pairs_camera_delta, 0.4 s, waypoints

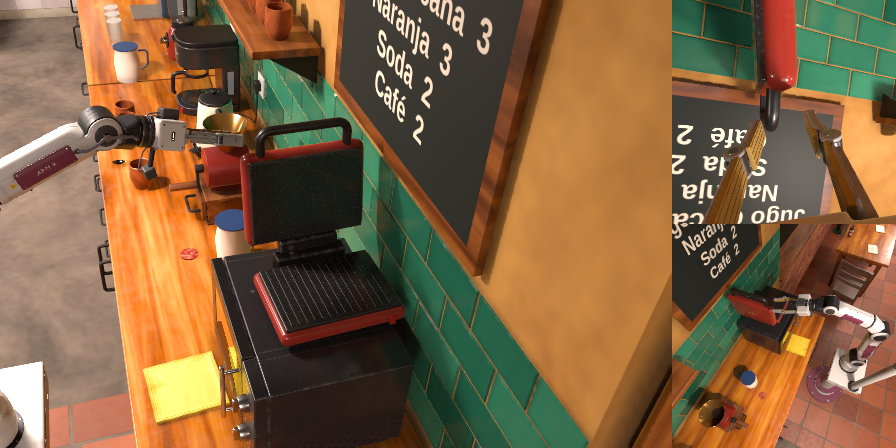R -232 -185 1502, 80 0 60, -59 -23 78, 49. Camera 1395, 7 -80 -60

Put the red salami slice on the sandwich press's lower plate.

position x=-70 y=+10 z=+65 rotation rx=-22.6 ry=-2.8 rz=-17.1 grip=+25
